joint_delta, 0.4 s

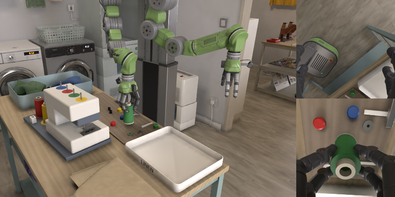R joints -57 16 19 65 137 124 18, 344 209 877, 0 0 -100, -100 8 0, 24, tips 19 -20 146, 18 20 145, -18 19 145, -18 -19 145. L joints 95 -22 76 59 119 149 -123, 47 588 997, 0 0 -100, 84 55 0, 126, tips 18 74 147, 18 -74 147, -18 -74 147, -18 74 147. Torso joints 802. Base. Camera 1152 1040 1422, -70 -60 -39, -66 75 1

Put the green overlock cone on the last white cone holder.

R592322658623371688279484t499511496i500483494m500483494r500517494 L500501499500501499500500 B500500500
